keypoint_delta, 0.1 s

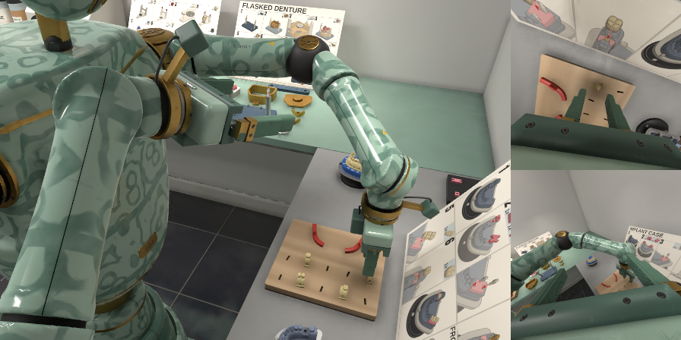R -3 246 500, 70 29 65, 66 7 -75, 110. L 219 606 554, 1 100 0, -24 0 -97, 36. Base. Camera 1533, 0 58 82, 100 0 0

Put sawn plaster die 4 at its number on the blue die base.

R500500500500500500500500500 L500510498500499500500499500 B500500500
